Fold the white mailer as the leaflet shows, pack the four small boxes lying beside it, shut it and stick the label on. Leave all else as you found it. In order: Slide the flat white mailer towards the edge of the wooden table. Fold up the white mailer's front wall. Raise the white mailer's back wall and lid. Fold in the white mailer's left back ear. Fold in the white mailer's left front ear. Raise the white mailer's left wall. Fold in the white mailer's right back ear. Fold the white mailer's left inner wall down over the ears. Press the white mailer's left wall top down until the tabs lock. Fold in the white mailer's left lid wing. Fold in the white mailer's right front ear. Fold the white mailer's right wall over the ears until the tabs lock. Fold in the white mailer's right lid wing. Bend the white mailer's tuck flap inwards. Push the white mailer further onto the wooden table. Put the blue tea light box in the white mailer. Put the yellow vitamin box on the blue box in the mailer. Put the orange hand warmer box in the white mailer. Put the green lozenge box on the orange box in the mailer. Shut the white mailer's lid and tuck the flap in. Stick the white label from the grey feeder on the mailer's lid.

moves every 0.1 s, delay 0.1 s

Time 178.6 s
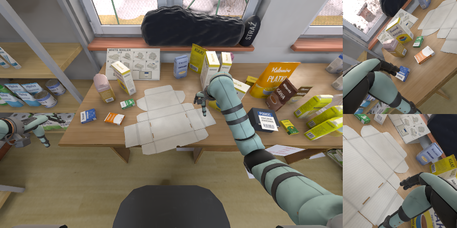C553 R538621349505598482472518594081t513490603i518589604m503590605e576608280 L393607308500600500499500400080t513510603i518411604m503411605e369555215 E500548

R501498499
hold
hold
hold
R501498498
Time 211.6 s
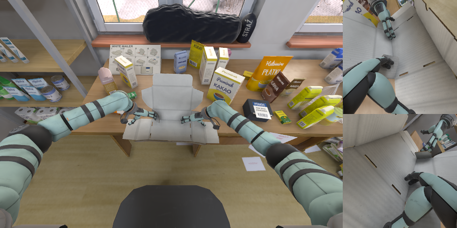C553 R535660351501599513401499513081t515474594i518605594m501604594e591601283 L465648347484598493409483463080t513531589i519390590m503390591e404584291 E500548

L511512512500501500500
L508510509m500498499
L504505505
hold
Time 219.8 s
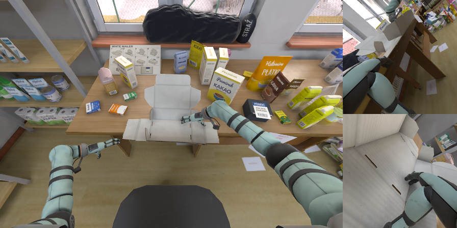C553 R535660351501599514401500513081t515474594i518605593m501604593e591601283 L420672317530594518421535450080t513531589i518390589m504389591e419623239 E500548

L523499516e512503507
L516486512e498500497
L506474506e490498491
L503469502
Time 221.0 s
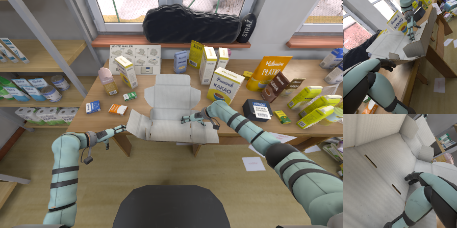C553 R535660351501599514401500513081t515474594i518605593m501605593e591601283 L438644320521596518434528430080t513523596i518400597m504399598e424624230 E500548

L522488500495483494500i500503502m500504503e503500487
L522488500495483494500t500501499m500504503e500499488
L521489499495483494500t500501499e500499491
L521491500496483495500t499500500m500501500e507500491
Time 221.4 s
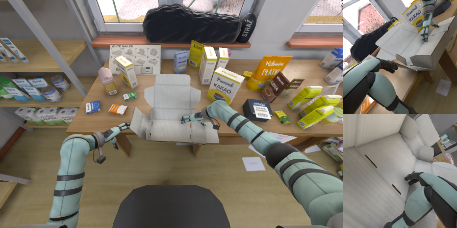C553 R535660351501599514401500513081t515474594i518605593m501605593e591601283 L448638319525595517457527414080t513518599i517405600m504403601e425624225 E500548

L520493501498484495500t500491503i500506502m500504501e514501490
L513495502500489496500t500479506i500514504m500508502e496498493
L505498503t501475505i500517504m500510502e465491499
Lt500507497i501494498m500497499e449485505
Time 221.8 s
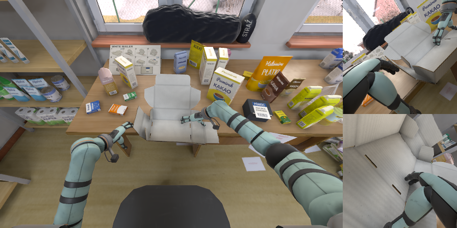C553 R535660351501599514401500513081t514474594i518605593m501605593e591601284 L454635319527594521477527406080t513506603i517414603m504409603e426624221 E500548

Lt500515496i501487496e447480509
Li501483495e450477512
L501500503t500507498i501489496m500497500e455474515
Li501493497e459473518
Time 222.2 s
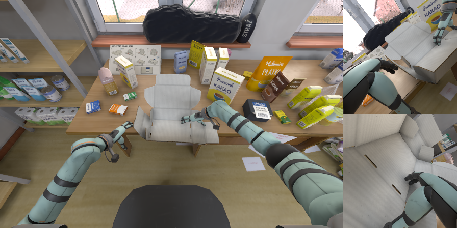C553 R535660351501599514401500513081t514474594i517605593m501605593e591601283 L454635319527594521477527407080t513515601i517404601m504405602e405616225 E500548

Le463472520
Li501499499e468471521
Li501500500e472470522
L504501503502496499500t500497501i500508504m500502500e489487511
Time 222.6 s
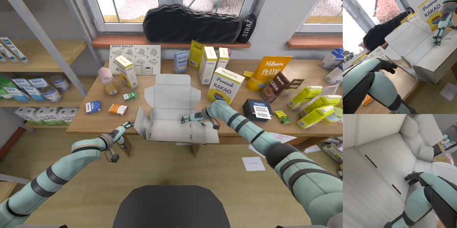C553 R535660351501599514401500513081t514474594i517605593m501605593e592601283 L454635319527594521477527407080t513516600i518400599m504404602e389604233 E500548

L510502504505490498500t500486504i500516506m500506501
L515503504507486497500t500471505i499525507m500511502
L516504504508484496500t501460502i499530505m500514502
L516504504508483496500t501464499i500524502m500513502
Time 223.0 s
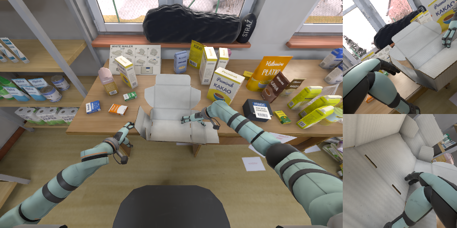C553 R535660351501599514401500513081t514474594i518605593m501605593e592601283 L459636320527591533494536407071t513499605i517419605m504412604e393608231 E500548

L515504505508483497500t500521497i501483496m500494500
L515504505508483497500i502471494
L516504505508483497500i502467491e556517479
L516505505508483497500i502481491e550511485
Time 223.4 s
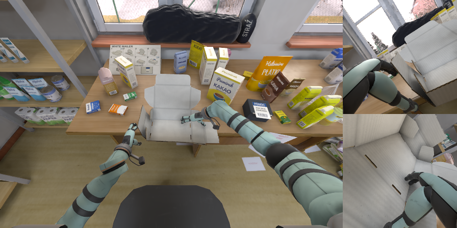C553 R535660351501599514401500513081t514474594i517605593m501605593e591601283 L465638321521584551519547414080t513505605i517409604m504410604e416621220 E500548

L515505505508483496500e541507492
L513503510506489497500i501497498e521505505
L509501517504499500500i501500500e499504518
L505500522502506501500i500502501e487502523
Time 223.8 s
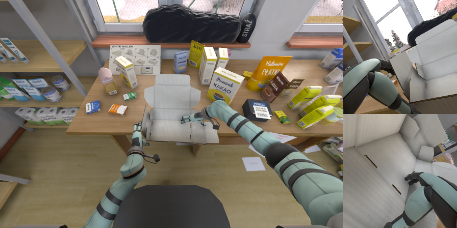C553 R535660351501599514401500513081t514474594i517605593m501605593e591601284 L471639325514576563537555425080t513513602i519399599m504408604e432625217 E500548

L503500524501509501500i500503501e484500525
L503500520501507500500i500504501e487499520
Lt500498500i500503500
Li500502499
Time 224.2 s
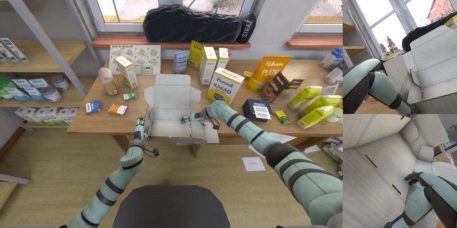C553 R535660351501599514401500513081t514474594i517605593m501605593e591601283 L472638332520575563529557423080t513515602i518406602m504408604e427625227 E500548

Lt500497501
Li500501498
Li500500499
L492500501498504502500t500504497i500495497m500493496
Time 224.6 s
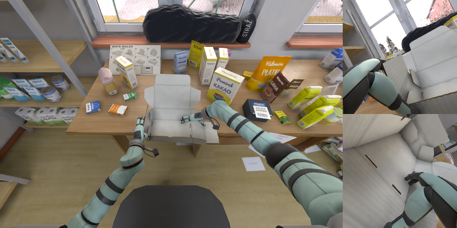C553 R535660351501599514401500513081t514474594i517605593m501605593e591601284 L472638332520575563529557423080t512514602i518408601m504408604e427625227 E500548

L478499497495510504500t500505496i500495498
L470496494493514505500t500506496
L468493493492515505500t500503498i500498500m500498499e435469511
L472489495491514505500t500507496i500491495m500493495e437462518
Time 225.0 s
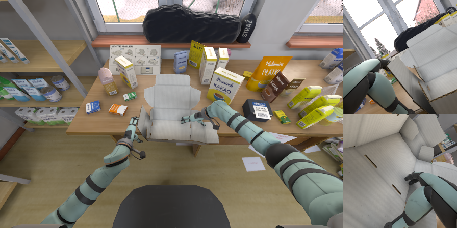C553 R535660351501599514401500513081t514474594i517605593m501605593e591601283 L462637329525581553513552416080t513519598i518403599m504402600e411620228 E500548

L478482498490513507500t500507496i500490494m500493495e444457526
L483479500489513508500i500492495
L487480501489513508500t500503497i500498498m500497498
L496484503491514508500
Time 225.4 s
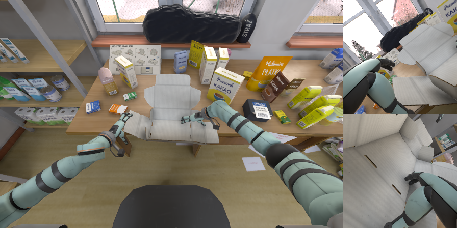C553 R535660351501599514401500513081t514474594i517605593m501605593e591601283 L453630326525590536490539409080t513526594i518394594m504395596e386601239 E500548

L507492507494516508500
L516498511497517507500
L522501512499517507500
L525503512499517507500
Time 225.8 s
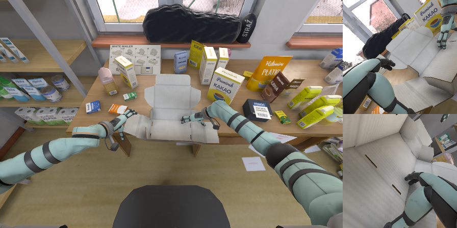C553 R535660351501599514401500513081t514474594i517605593m501605593e591601283 L456627328521595524463530412080t513526593i518395594m504394595e379587253 E500548

L526504513500518506500
L527504513500518506500
L526503512500518507500
L525503512500518507500
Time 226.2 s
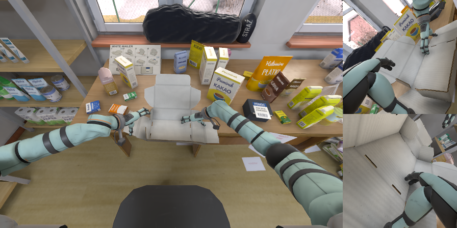C553 R535660351501599514401500513081t514474594i518605593m501605593e591601283 L468629333516597519438525426080t513526593i518395594m504394595e383583268 E500548

L526503513500517506500
L526504513500517506500
L525504512500518507500
L525503512500518507500
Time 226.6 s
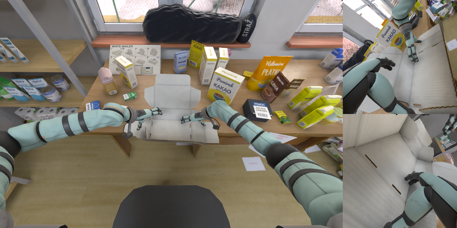C553 R535660351501599514401500513081t514474594i518605593m501605593e591601283 L479631337511598516418518446080t513526593i518395594m504394595e391578282 E500548

L525503512500517507500
L526504511500517507500
L525505511500517507500
L520515510500514505500
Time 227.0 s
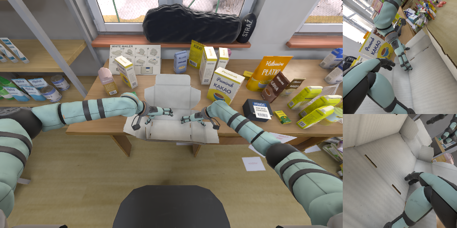C553 R535660351501599513401500513081t515474594i518605593m501605593e591601283 L489632341504599515405509470080t513526593i518395594m504394595e402572295 E500548

L513532506500508503500
L508544503500503501500
L504549502
L502543501
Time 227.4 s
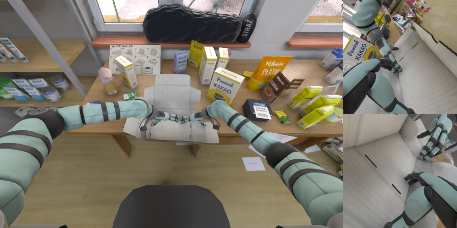C553 R535660351501599513401500513081t515474594i518605593m502605593e591601283 L495648343502599514402505481080t513526593i518395594m504394595e412578299 E500548

L501531501
L500522502500500502500
L501517502499500505500
L500513501499500506500
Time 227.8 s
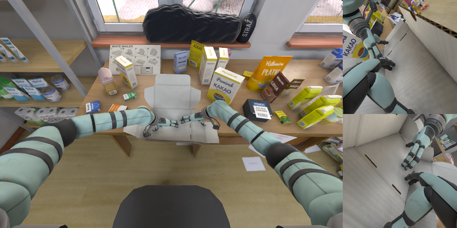C553 R535660351501599514401500513081t514474594i518605593m501605593e591601283 L495660344500599514402503481080t512529591i518395594m503394594e418586298 E500548

Lt500497502i500503502m500502502
L499512502t501491506i500508505m501506504
Lt501484509i500514507m501509505
Lt502479511i500517508m501511505
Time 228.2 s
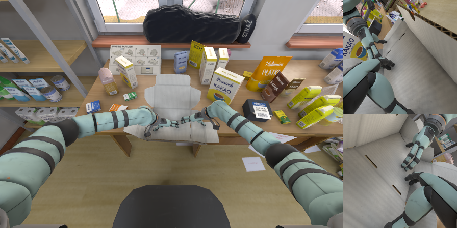C553 R535660352502599514401500514081t514474594i517605593m501605593e591601284 L495660344499599515402502481080t512528592i517394593m502393593e419586299 E500548

R502510502499499500500t499511506i500491505m503498502 Lm501510505
R502505502499499503500t499505503i501495503m503500501 Lt502481510i501515507
R502498503500498504500t499499500i501501500m502502500
R502491503t500497498i501505497m501504499 Lt501483509m501509504
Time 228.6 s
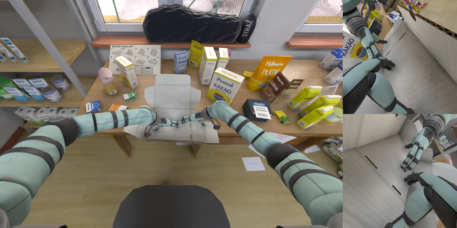C553 R535659351499599513401498513081t513475594i517602596m503604595e592601283 L496659344499599515402501481080t512526593i517395594m502394594e419586298 E500548

R510486500498503500500t500493494i500509494m500506496 Li500514506
R524486493495509497500t500494494i500506495 Lt501484509i500513506
R535489488494513496500t500497496 Lm500508504
R539492488493514495500
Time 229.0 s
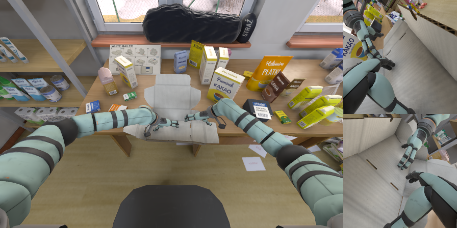C553 R543654348502600509402500522081t513469589i518610590m503610591e598599281 L495659343499599514402501481080t513527593i518395594m503394594e419586298 E500548

R540493488492515494500
R540492488492515494500 Lt500484509
R537492494492515494500e519488491 Lt500485508i500512506
R531493505493515494500
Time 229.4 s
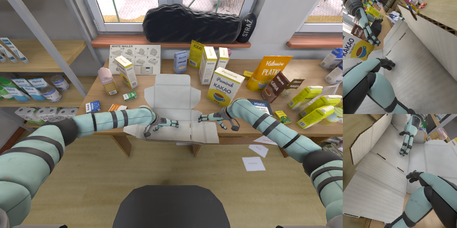C553 R561650342512599497411512543081t513469588i518610589m503610591e611594274 L495659343499599514402501481080t513527593i518395594m503394594e419586298 E500548

R524493521494514495500 Lm500507504
R516492538495513495500
R506498543496509494500
R495508538496503494500 Lt501486508i500511506
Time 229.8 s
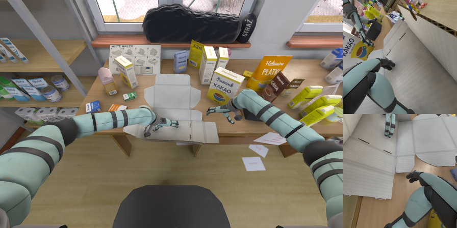C553 R570647353518597485423523559081t513469588i518610589m503611591e610589280 L495659343499599515402502481080t513527593i517395594m503394594e418586298 E500548

R485513527497498495500
R476512515498495496500 Li500511505
R474508505500496498500 Lt500487507m500507503
R478503496501497500500 Lt500488507i500510505
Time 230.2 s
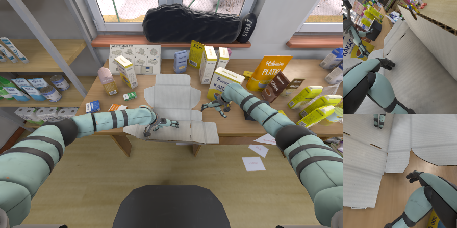C553 R563652362524595481423531556081t513469588i518610589m503611591e595588292 L495659343499599514402502481080t513527593i518395594m503394594e419586298 E500548

R488495489 Lm500506503
R498487481 Lt500485509i500512506m500507504
R502485476501499502500 Lt500484509
R498487474502497504500
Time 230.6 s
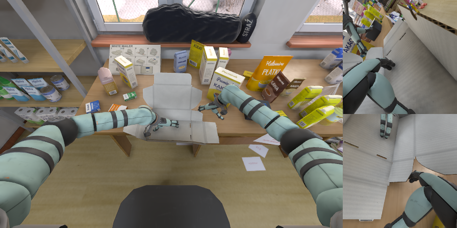C553 R559648355524596483422529555081t513469588i517610589m503611591e598589289 L495659343499599514402502481080t513528592i518395594m503394594e419586298 E500548

R491490475502496505500
R483493478502496506500i502500500
R476496485502496506500i502500500
R472499492502496504500 Lt500485508
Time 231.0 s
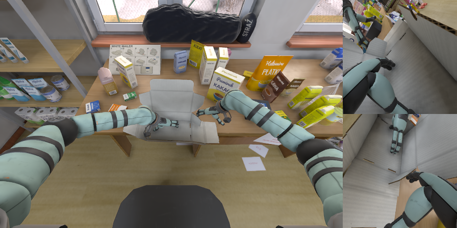C553 R553644345518598489417521552081t513469588i517609590m503611591e607590281 L495659343499599514402502481080t513528593i518395594m503394594e418586298 E500548

R470504499501496502500i502502499
R470509504500495501500
R475512508499495500500i500501500
R482512510499497500500
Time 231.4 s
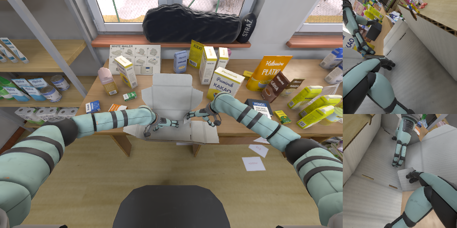C553 R540647344515598491413518546081t513469588i519611589m503609591e602593283 L495659343499599514402502481080t513527592i518395594m503394594e418586298 E500548

R487513510500498500500m501502499 Lt501486508i500511505
R490514510
R494511508
R498505504
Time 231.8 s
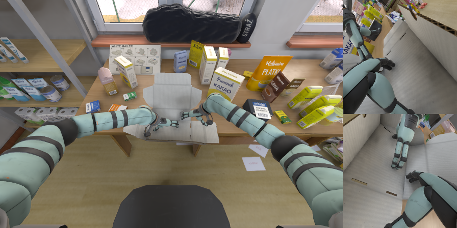C553 R535652348516598491412518544081t513469588i518610590m505610591e594595287 L495659343499599515402502481080t513528592i518395594m503394594e419586298 E500548

Rm499502500
Rm499502500 Lt500484509i500512506
hold
R500498500t500505505i500493505m499496504
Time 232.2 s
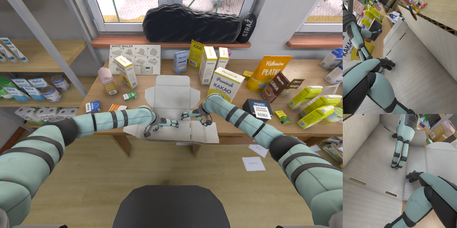C553 R535653348515598492412517544081t513469588i518610590m504610591e593596287 L495659343499599515402502481080t513528592i518395594m503394594e419586298 E500548

R500491497
R501486495i500493505m500494505
R501485494t500502502i500495504m500494504
R499486494i500495504m500495504
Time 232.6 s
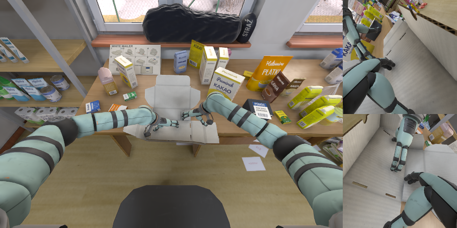C553 R535648346516598492412518544081t513473593i518603595m504605595e595595287 L495659343499599514402502481080t513528593i518395594m503394594e419586298 E500548

R497487494t500501501i500495503m500495503
R495488494t500502502i500494504m500495504
R494489494t500503502i500494503m500495503
R495492497t500504503i500496503m500495503 Lt500485508
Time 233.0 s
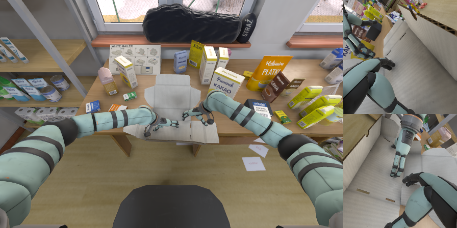C553 R533643343516598492412518544081t513475595i518598599m504599600e598593287 L495659343499599514402502481080t513528593i518395594m503394594e419586298 E500548

R497495501501499501500t500504503i500495503m500495503
R499498505502498501500t500504503i500496503m500495503
R500500507502498501500t500505503i500494503m500495503
R500500508502498502500t500505502i500494502m500495502
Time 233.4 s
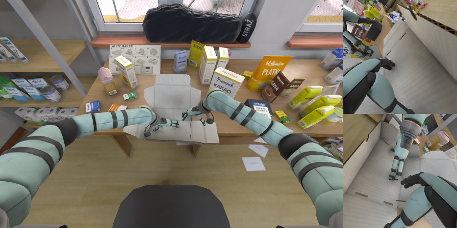C553 R532641343515599494411516543081t513480599i518592603m504593603e598592287 L495659343499599514402502481080t513527592i518395594m503394594e419586298 E500548

R501500509502498502500t500504502i500494502m500495501
R501501508502498501500t500504502m500495500
R500501508502498501500t500504502i500496500m500495500
R500500508502498501500t500505502i500494500m500494500
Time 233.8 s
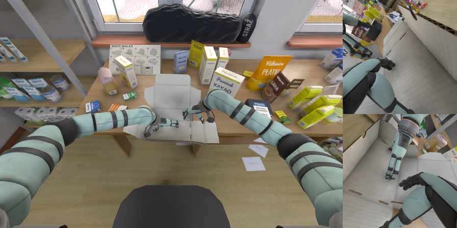C553 R532641346513599498410513541081t513485601i518586605m504587605e597593287 L495659343499599514402502481080t513527592i518395594m503394594e419586298 E500548

R500500508503498501500t500505502i500494500m500494500
R500501509503498502500i500494501m500494501
R500501508502498502500t500503501i500494500m500494500
R500501508502498501500t500503501i500495500m500494500
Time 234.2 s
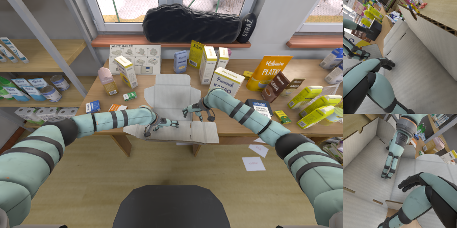C553 R531641350511599502408509538077t513490603i518579606m504580605e596593287 L495659343499599514402502481080t513527592i518395594m503394594e419586298 E500548

R500500509503498501500t500507501i500496500m500495500
R500500508503498501500t500509501i500495500m500495500
R501501508502499501500i500495500m500495500
R501501508502499502500t500506500i500496500m500495500
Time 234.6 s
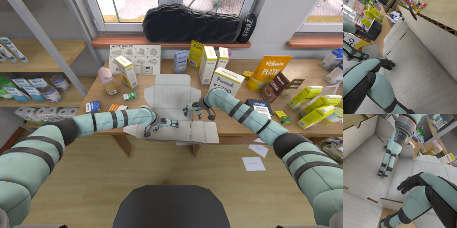C553 R531641353509599507407506536063t513498604i518572605m504574605e595593288 L495659343499599514402502481080t513527592i518395594m503394594e419586298 E500548

R500501508502498502500t499505500i500495500m500495500
R500501508502498501500t499505500i500495500m500495500
R500500508503498501500t500505500i500495500m500495500
R501500508503498501500t500505500i500495500m500495500
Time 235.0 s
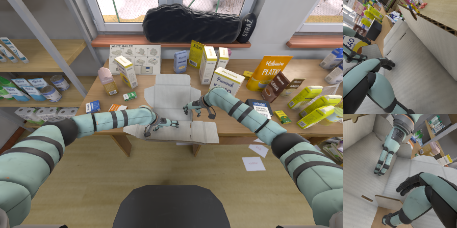C553 R531641356507599510406503533051t512504604i518567605m504568605e594594288 L495659343499599514402502481080t513527592i518395594m503394594e419586298 E500548

R501501508502498501500t500505500i500495500m500495500
R500501506501498501500t500505500i500495500m500495500
R500501504t500505500i500495500m500495500
R500502503500498500500t500505500i500495500m500495500
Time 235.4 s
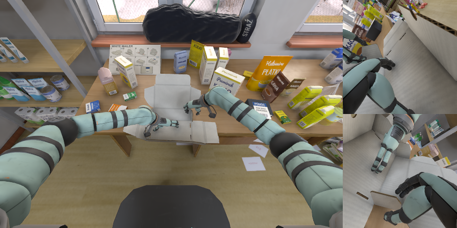C553 R531642359505599513405501531039t513509604i518561605m504562605e593594289 L495659343499599514402502481080t513527592i518395594m503394594e419586298 E500548

R500502503500498500500t500505500i500495500m500495500
R500502503t500505500i500495500m500495500
R500502503500499500500t500505500i500494500m500495500
R501502503500498500500t500505500i500494500m500495500
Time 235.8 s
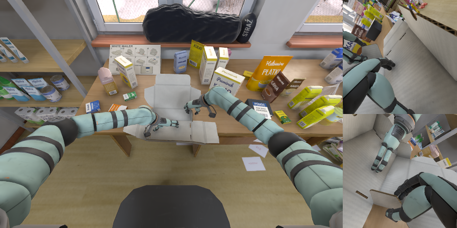C553 R531643359505599514404501529028t513515605i518555605m504556605e592594289 L495659343499599514402502481080t513527592i518395594m503394594e419586298 E500548

R501502503500498500500t500505500i500494500m500495500
R500502503500498500500t500505500i500494500m499495500
R500501503t500505500i500494500m499495500
R501502503500498500500t500505500i500494500m500495500
